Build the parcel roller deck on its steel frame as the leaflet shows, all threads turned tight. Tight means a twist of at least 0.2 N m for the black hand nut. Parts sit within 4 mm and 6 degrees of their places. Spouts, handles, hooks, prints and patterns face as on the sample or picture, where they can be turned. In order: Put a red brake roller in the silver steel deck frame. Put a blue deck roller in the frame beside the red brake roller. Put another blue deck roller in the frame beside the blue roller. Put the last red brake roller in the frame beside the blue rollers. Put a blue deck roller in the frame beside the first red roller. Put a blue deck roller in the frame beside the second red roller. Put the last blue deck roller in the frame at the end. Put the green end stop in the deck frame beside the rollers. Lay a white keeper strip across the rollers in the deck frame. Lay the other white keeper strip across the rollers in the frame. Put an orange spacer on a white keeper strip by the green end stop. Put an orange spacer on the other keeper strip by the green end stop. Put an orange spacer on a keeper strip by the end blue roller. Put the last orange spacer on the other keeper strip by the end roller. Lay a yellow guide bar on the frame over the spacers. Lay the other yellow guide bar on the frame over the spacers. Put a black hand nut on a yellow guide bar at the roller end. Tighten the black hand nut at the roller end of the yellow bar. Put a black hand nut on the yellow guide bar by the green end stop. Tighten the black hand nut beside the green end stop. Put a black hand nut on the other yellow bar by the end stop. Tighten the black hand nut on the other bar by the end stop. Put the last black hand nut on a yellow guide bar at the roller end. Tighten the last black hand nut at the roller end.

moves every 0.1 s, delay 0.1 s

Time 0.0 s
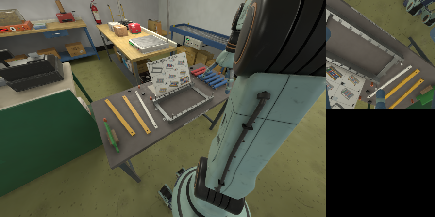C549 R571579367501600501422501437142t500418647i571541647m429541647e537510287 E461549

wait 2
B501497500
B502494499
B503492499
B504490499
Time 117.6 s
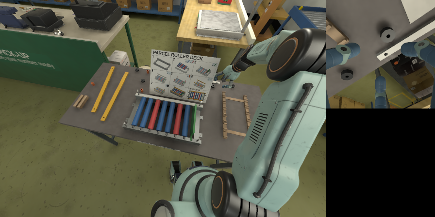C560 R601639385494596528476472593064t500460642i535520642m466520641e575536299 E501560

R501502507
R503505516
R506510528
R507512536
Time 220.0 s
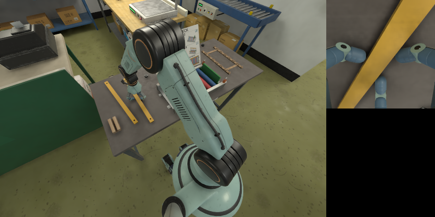C560 R453659366500600501585500553046t500469633i527515633m473516633e496540317 E469560

Rt500510500i490494500m510494500
hold
Rt500513500i489494500m510494500
Rt500499499i501500499m511493499
Rt500502497i497497497m503497497
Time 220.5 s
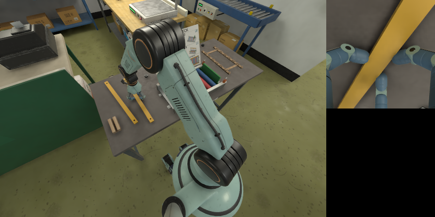C560 R453659366500600501585500553034t500475635i520514635m480514635e496540317 E469560

Rt500504496i495494495m504494495
Rt500507495i493494495
Rt500506497i495495497
hold
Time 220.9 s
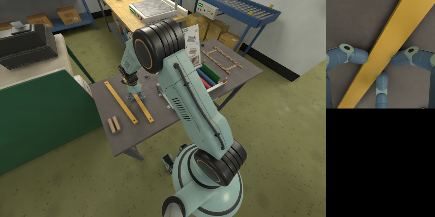C560 R453659366500600501585500553032t500473633i518512632m482512632e496540317 E469560

Ri497495498
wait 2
R500490500
R501478500i498494498m502494497
R502464500500499500500
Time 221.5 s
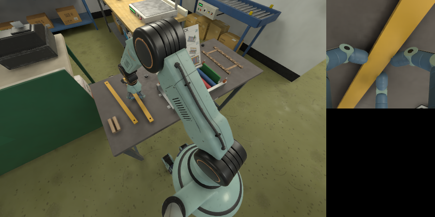C560 R453655366500600501585500553032t500473633i518512632m482512632e498538316 E469560

R505453500500497500500
R512449500500495500500
R521451500500492500500
R531459500499488500500
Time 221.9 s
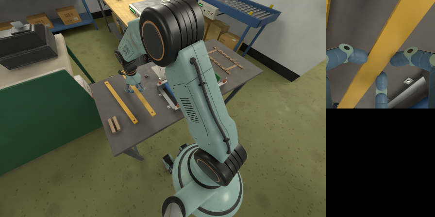C560 R460632366499600501579500562032t500473633i518512632m482512632e506526309 E469560

R539468499499484500500
R544480499500483500500i499494498m501494498
R546490500500482499500
R546497500499482499500
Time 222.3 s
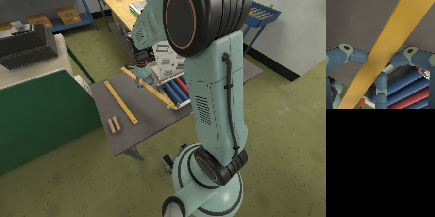C560 R477624366499600501563500578032t500472633i518512632m482512632e517518303 E469560

R547501500499481499500
R546502500500481500500
R546502499500482500500
R547502499500482499500
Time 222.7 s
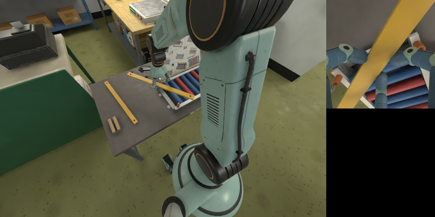C560 R498625365499600501538500592032t500472633i518512632m482512632e525514299 E469560

R546502500500481499500
R546503500500481499500
R546502499500482499500
R546502499500482499500
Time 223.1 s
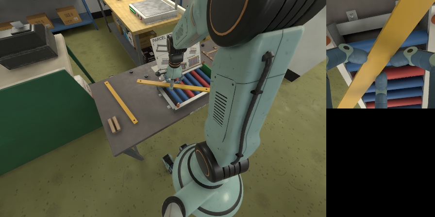C560 R521627365500600501508499600032t500472633i518512632m482512632e532511297 E469560

R546502500500481499500
R546503500500481499500
R546502499500481500500
R546502499500481500500
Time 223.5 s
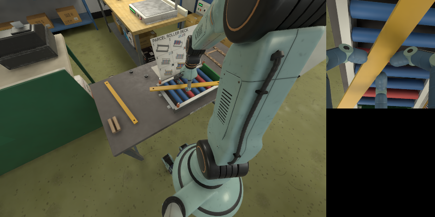C560 R541628365499600501479499598032t500472633i518512632m482512632e537511297 E469560

R546502500500482499500
R545503500500482499500
R542502500500483499500
R532502500500487499500
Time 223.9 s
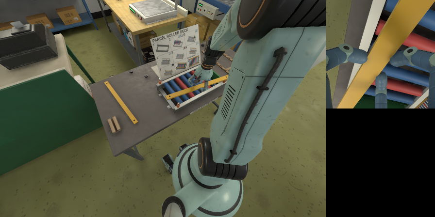C560 R559629364500600501457499590032t500472633i518511632m482512632e543511299 E469560

R521501500500491499500
R511500500500495499500
hold
hold
